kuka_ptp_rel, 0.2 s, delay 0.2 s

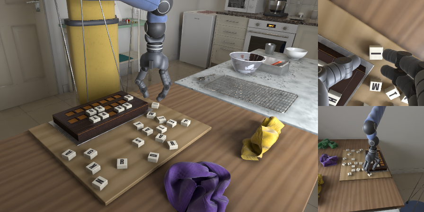R joints 72 30 -103 105 -72 -22 124, 630 -92 71, 1 0 -100, 78 62 0, 36, tips 0 -30 177, 15 28 178, -15 28 179. Torso joints 884. Base. Camera 1334 -626 475, -69 56 -46, 61 79 4

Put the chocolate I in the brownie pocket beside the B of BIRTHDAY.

PTP_REL {A1 -0.16, A2 0.11, A3 0.13, A4 -0.25, A5 0.38, A6 0.32, A7 -0.71}
GRIP(35.9)
